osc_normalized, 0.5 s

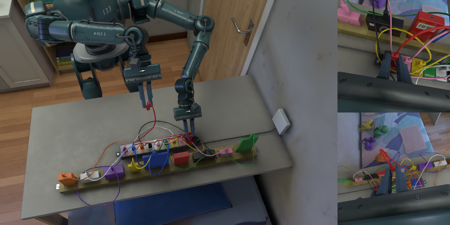R 624 73 367, 69 -12 -71, -17 -99 0, 10. L 637 240 66, 69 -12 -71, -17 -99 0, 14. Base. Camera 1084 -27 1052, -50 19 -85, 35 94 0

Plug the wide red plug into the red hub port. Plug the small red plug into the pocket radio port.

[0.000, 0.000, 0.000, 0.000, 0.000, 0.000, 1.00, -0.004, 0.004, -0.180, -0.008, 0.027, -0.008, 1.00, 0.000, 0.000, 0.000]
